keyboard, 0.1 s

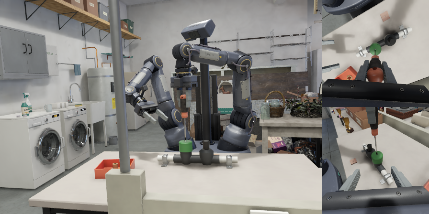R -16 184 1200, 66 53 -53, -63 0 -78, 77. L 95 110 1105, 0 100 0, 71 0 -71, 32. Base. Camera 373, -1 10 99, 100 5 0

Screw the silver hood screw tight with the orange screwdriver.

L> s1 e12 x8
